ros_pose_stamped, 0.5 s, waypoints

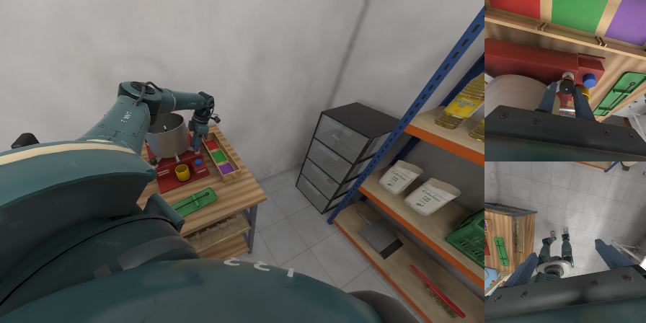R 370 -194 1386, 0 0 -100, 0 -100 0, 110. L 424 607 963, -34 14 -93, -41 -91 1, 32. Base. Head 39 43. Camera 94 51 1421, 57 47 -68, 63 -77 0
right_pose: {position: {x: 0.3697, y: -0.1943, z: 1.3864}, orientation: {x: -1.000, y: 0.000, z: 0.000, w: 0.001}}
right_gripper: {position: 0.1100}
left_pose: {position: {x: 0.4241, y: 0.6066, z: 0.9631}, orientation: {x: -0.960, y: 0.205, z: 0.186, w: 0.035}}
left_gripper: {position: 0.0321}
base: {forward: 0.0000, left: 0.0000, turn_left: 0.000}
head: {pan: 0.687, tilt: 0.747}

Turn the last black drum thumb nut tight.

right_pose: {position: {x: 0.3695, y: -0.1926, z: 1.3868}, orientation: {x: -1.000, y: 0.000, z: 0.000, w: 0.000}}
left_pose: {position: {x: 0.4395, y: 0.5975, z: 0.9623}, orientation: {x: -0.960, y: 0.205, z: 0.188, w: 0.041}}
left_gripper: {position: 0.0309}
base: {forward: -0.0001, left: 0.0005, turn_left: 0.002}
head: {pan: 0.688, tilt: 0.747}
